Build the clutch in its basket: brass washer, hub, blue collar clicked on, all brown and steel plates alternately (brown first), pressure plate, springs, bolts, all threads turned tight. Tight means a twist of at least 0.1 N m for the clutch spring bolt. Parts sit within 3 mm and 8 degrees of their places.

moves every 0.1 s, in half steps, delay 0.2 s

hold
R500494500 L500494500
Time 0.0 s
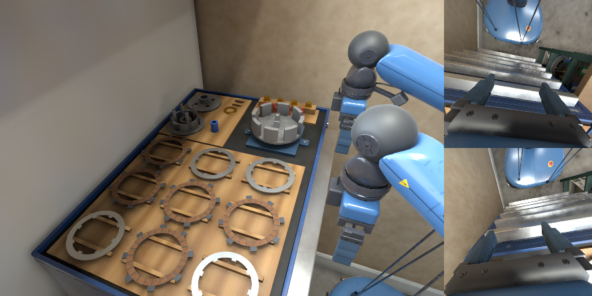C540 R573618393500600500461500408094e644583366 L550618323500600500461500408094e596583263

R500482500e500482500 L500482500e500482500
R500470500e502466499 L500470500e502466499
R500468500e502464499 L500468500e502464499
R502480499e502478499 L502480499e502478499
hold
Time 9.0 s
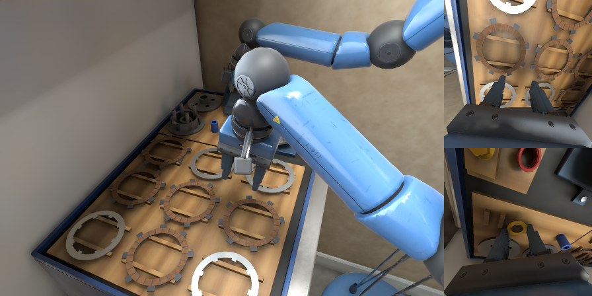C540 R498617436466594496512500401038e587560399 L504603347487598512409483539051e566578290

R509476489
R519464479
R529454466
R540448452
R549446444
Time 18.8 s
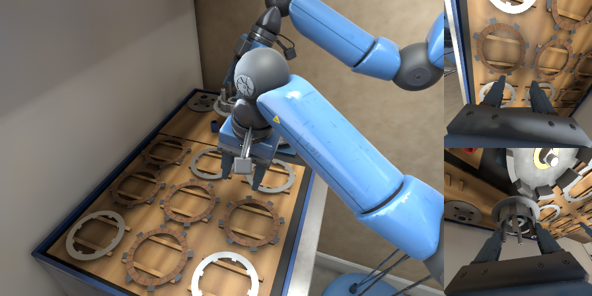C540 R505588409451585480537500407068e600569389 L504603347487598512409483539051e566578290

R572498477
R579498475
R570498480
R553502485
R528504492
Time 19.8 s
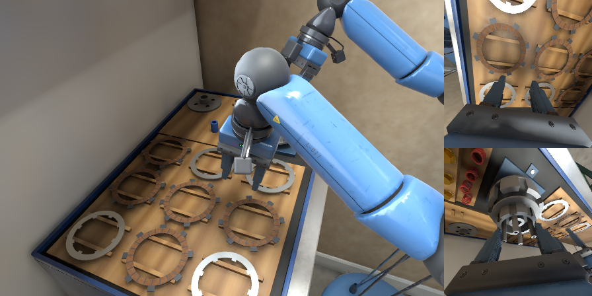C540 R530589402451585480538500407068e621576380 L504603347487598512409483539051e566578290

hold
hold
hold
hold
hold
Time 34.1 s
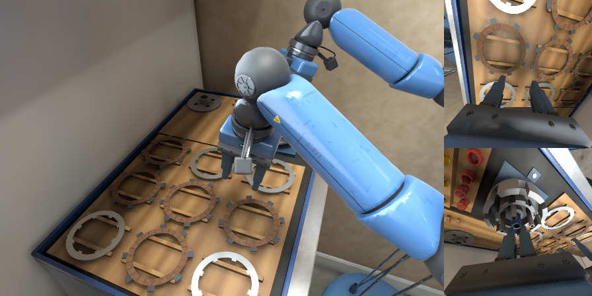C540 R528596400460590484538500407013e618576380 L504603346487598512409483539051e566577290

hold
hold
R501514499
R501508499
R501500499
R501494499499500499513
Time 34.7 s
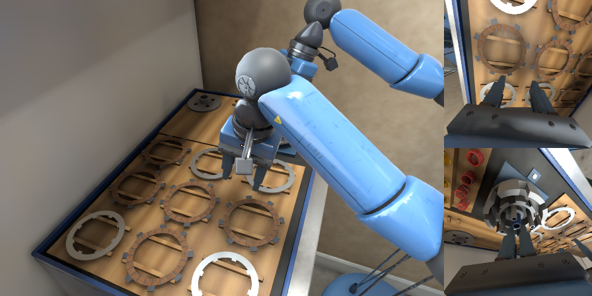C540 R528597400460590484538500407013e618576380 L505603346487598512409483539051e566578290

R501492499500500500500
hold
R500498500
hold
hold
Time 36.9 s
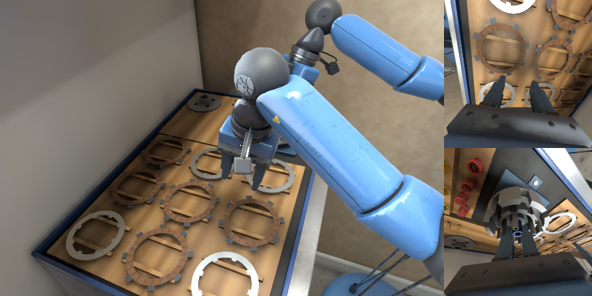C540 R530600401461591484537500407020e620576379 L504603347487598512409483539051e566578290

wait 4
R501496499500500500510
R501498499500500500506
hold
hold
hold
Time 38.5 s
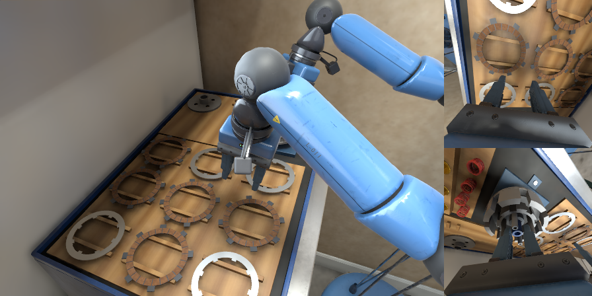C540 R530599401461591484537500407026e620576379 L504603347487598512409483539051e566578290

R510462530501518501500 L512522458493500493500
R519472548500532503500 L515534446490498490500
R529492570499544504500 L515536449490498490500
R536512585500554506520 L513534459492500491500
R537528592501558504500 L509522475
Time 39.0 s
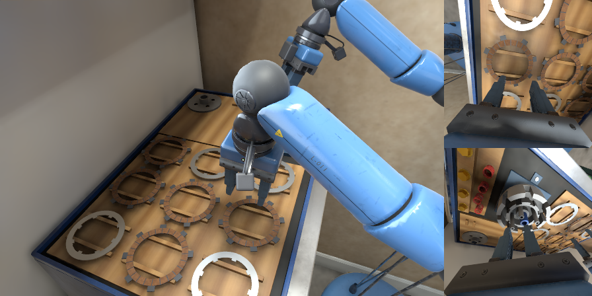C540 R532591408458590490524500403026e619576381 L507607338493600507408491539051e569578287

R536540591501556504500 L503512489497500497500
R532540578501550507500 L500506497
R526534561501540507500
R517522540501526504500 L501500499
R510512521501514501500
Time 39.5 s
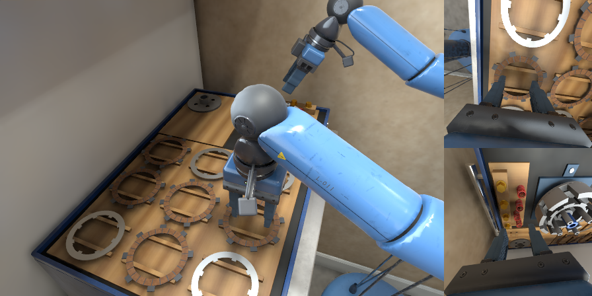C540 R542598431454588512474500404046e627577378 L509612332498600502408497539051e572578285

R503504509501506501500
hold
R500500500
hold
hold
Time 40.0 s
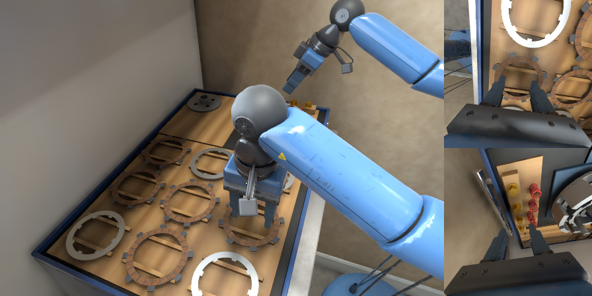C540 R544601437454587519461500408046e629577377 L509612331498600502408497539051e572578285

L499510501499500499500
L497518503496500496500
L497520503
L499520501499500499515
L500514500
hold
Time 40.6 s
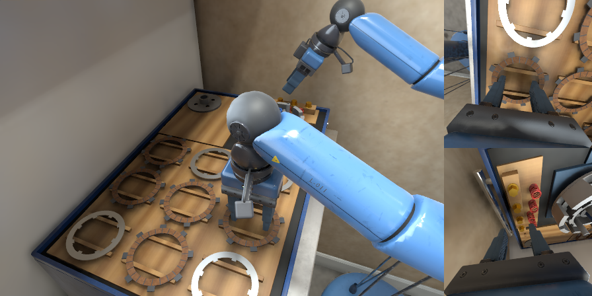C540 R544601437454587519461500408046e629577377 L508616332500600500408499539051e571578286

hold
hold
hold
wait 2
L500494500
L501488504
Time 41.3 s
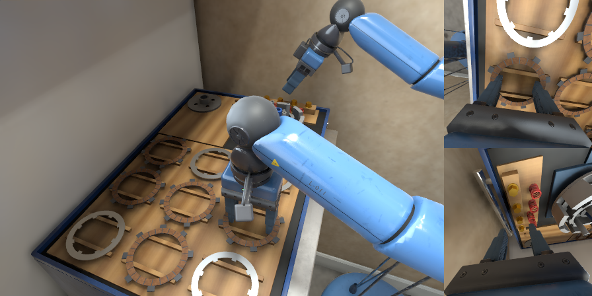C540 R544601437454587519461500408046e629577377 L508617332500600500408500539064e571578286

L505480517
L511474531
L516470551506500506500
L522466568510500510500
L527464580511500509500
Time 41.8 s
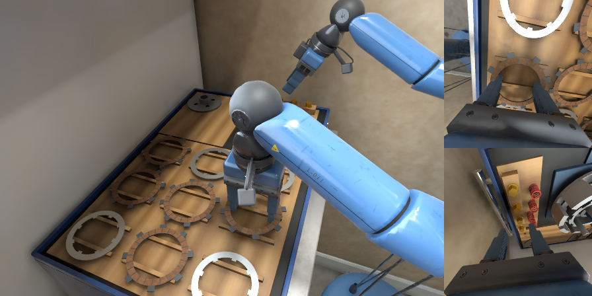C540 R544601437454587519461500408046e629577377 L510613337499600501408499539064e569578287

L529460587513500507500
L527458588513500507500
L527460588514500506500
L529462589514500503500
L530464591511500500500
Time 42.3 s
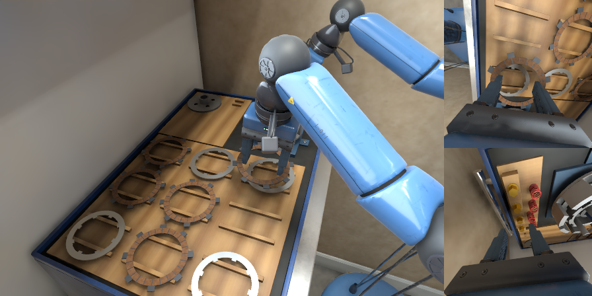C540 R544601437454587519461500408046e629577377 L517602360490599511409487538064e565577292

L530470591507500499500
L531476592503500497500
L530484591500502494500
L527492588496502493500
L522504574490500493500
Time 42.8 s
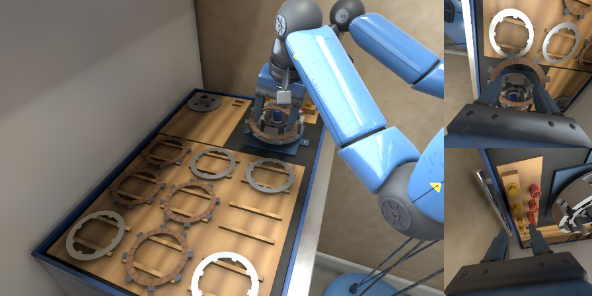C540 R544601437454587519461500408046e629577377 L525594385491598518408485537064e560575308

L519514557487500493500
L514524537486500494500
L508528520487500496500
L503522509492500497500
L500514503494500497500
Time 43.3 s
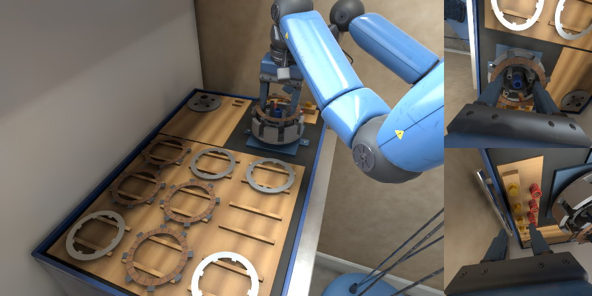C540 R544602437454587519461500408046e629577377 L531598401497600507408495539064e556568325

L499508499494500497500
L500502497493500499500
L500498500496500499500
hold
hold
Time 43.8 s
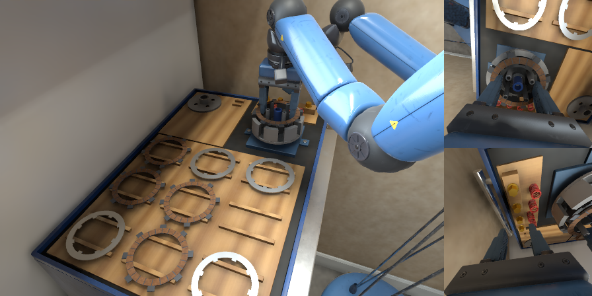C540 R544601437454587519461500408046e629577377 L531601401499600500408499539064e555566329

L501500499
hold
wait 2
L500504500
L501510499
L501512499
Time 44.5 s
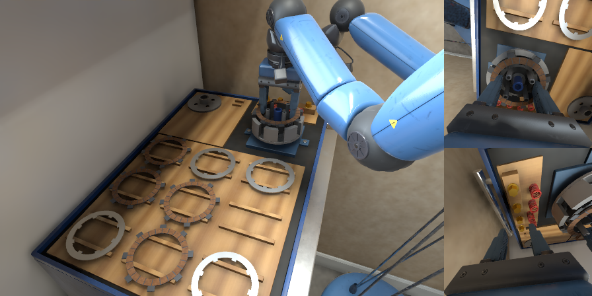C540 R544601437454587519461500408046e629577377 L531601402500600500408500539064e555566329

L500510500
L500506500
hold
hold
L500498500500500500493
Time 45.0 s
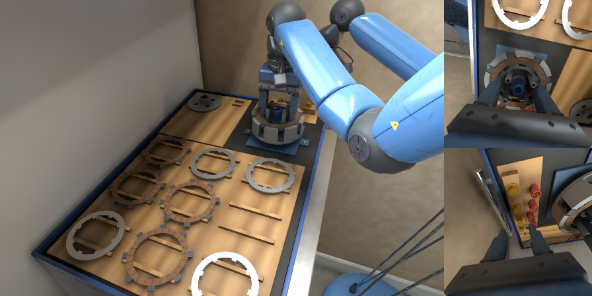C540 R544601437454587519461500408046e629577377 L531604401500600500408500539064e555567329

hold
hold
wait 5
L501494499
L501486499501500501500
L500470500510500504500
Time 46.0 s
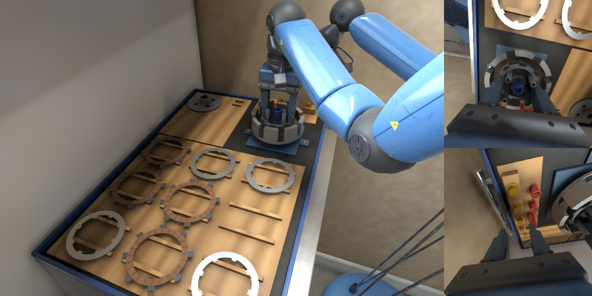C540 R544601437454587519461500408046e629577377 L531604402500600500408500539057e555567329

L499454499521500507500
L497448489525500509500
L496450482525500509500
L495464474518500507500
L493480470510500504500
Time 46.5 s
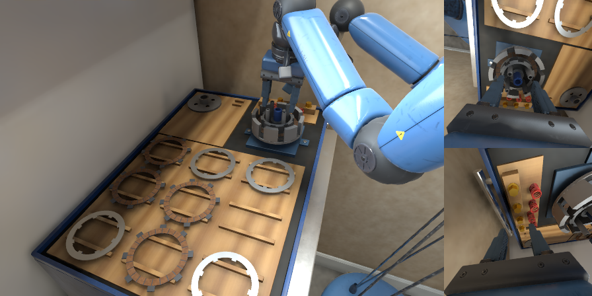C540 R544602437454587519461500408046e629577377 L531594401495599513408490538057e557569324

L491496465
L489510457500500503500
L486528446496500501500
L485542436493500499500
L484554432489500497500
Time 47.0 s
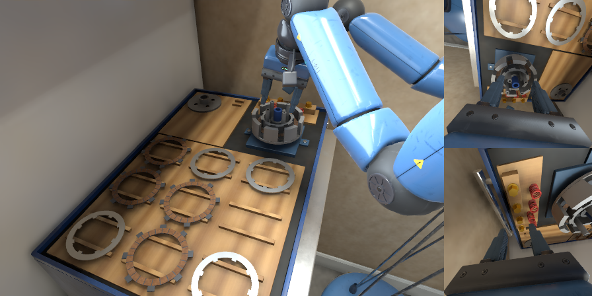C540 R544602437454587519461500408046e629577377 L528590392491597522409483537057e559573314

L484558429484500496495
L482558428483500494500
L482552430486500494500
L485542445486500494500
L491532459486500494500
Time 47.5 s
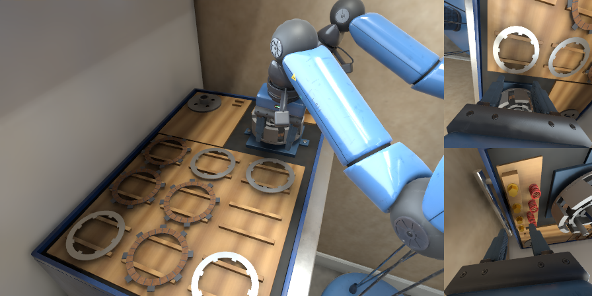C540 R544601437454587519461500408046e629577377 L524604373494599511408490539057e562576301

L496522476489500494500
L497512489493500496500
L499504496496500499500
hold
L500500500
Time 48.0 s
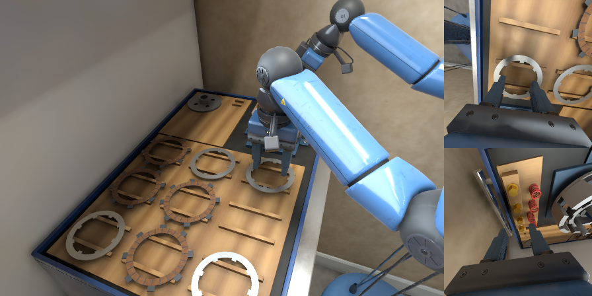C540 R544601437454587519461500408046e629577377 L521612363499600501408499539052e562577298

L500500500
hold
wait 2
L500508500
L500518500
L501520499
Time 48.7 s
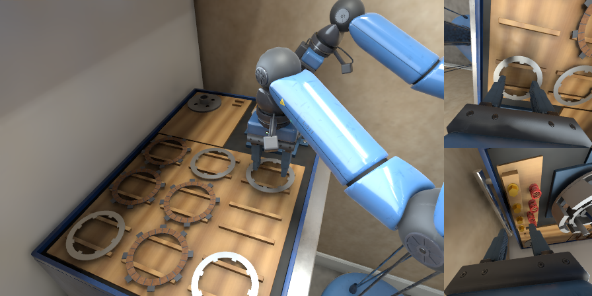C540 R544601437454587519461500408046e629577377 L521613363499600500408499539052e562577298

L501518499500500500512
L500512500
hold
hold
hold
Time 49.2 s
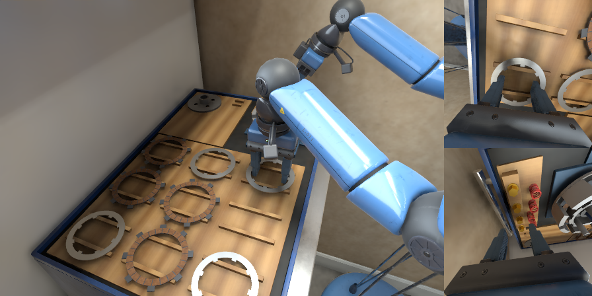C540 R544601437454587519461500408046e629577377 L521617363500600500408500539059e563577297

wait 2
L500492500
L500480500
L500460500506500503500
L501444501513500507500
L506432511520500512500
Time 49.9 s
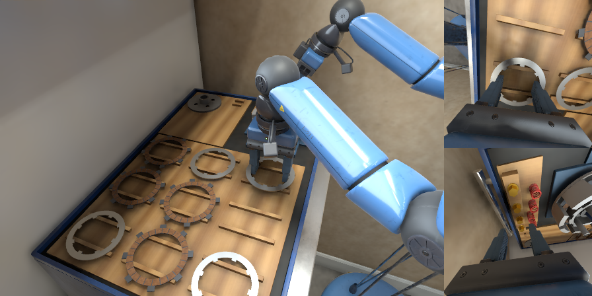C540 R544601437454587519461500408046e629577377 L521615363499600500408499539060e563577297

L508428526522500512500
L512436547521500510500
L518448567517500506500
L520458587510500502500
L523468598504502499500
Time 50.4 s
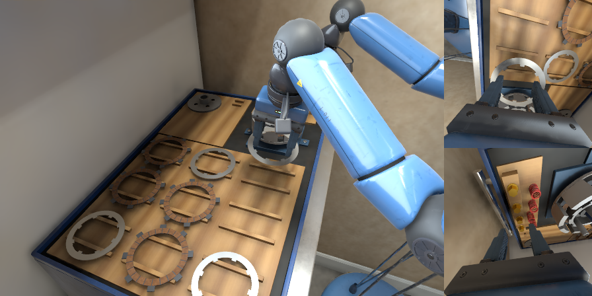C540 R544601437454587519461500408046e629577377 L523598369490598517409484538060e564577297

L524480599499502496500
L523494589494500494500
L519510571490500493500
L512524550487500493500
L505534528486500494500
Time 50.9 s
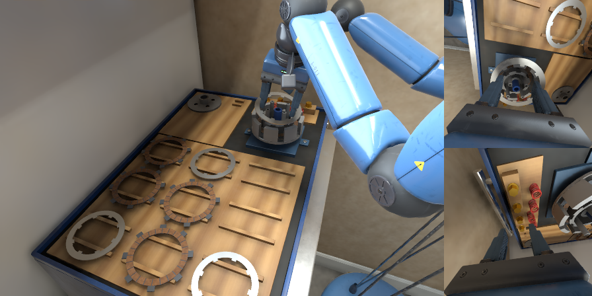C540 R544602437454587519461500408046e629577377 L529591394492598519409485538060e558572316

L504538513486502494500
L501530504487500496500
L500518500487500496500
L501508499490500496500
L501504499492500497500
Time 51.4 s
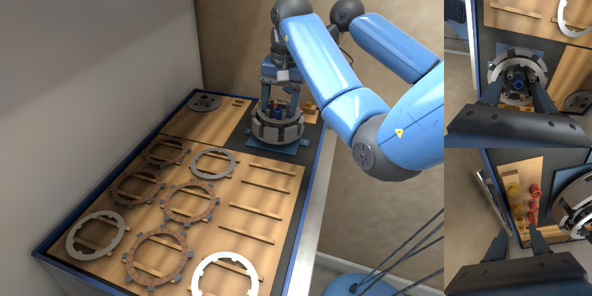C540 R544601437454587519461500408046e629577377 L531600401497600506408495539060e556568326

hold
hold
hold
hold
hold
L499504499501500499500
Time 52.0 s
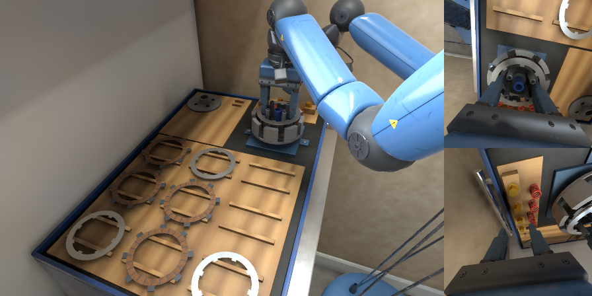C540 R544601437454587519461500408046e629577377 L531601401500600500408500540060e555566329

L497508500504500496500
L497510500
L500510500
L501506499501500501500
hold
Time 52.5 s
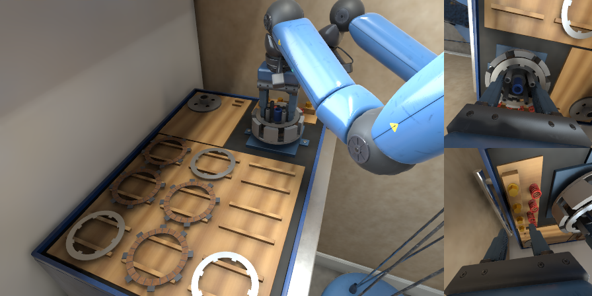C540 R544601437454587519461500408046e629577377 L531603401502600502408501540060e555567328

hold
L500498500500500500495
hold
hold
L500500500
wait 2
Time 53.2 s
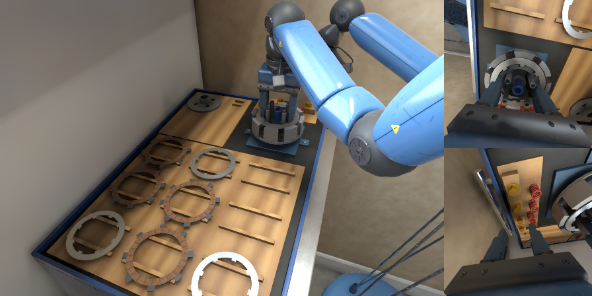C540 R544601437454587519461500408046e629577377 L531603401501600502408500540060e555567327

hold
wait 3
L500492500
L500480500
L500462500511500503500
L499446499521500507500
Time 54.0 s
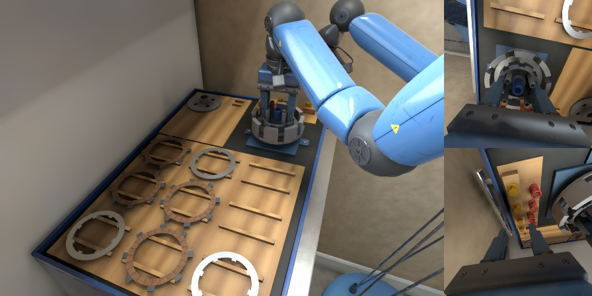C540 R544601437454587519461500408046e629577377 L531603401501600502408500540055e555567328

L490440496525500509500
L477442494524500510500
L453460490513500507500
L431480489501500504500
L411500486494500503500
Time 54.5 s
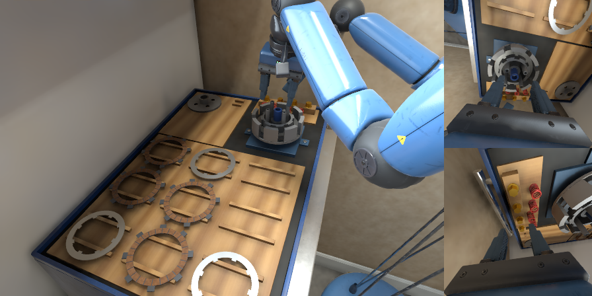C540 R544601437454587519461500408046e629577377 L528589401495598520409487539055e556569323

L400514483490498501497
L396526482487498498500
L397536480484500496500
L400542480484500496500
L401544482486498494500
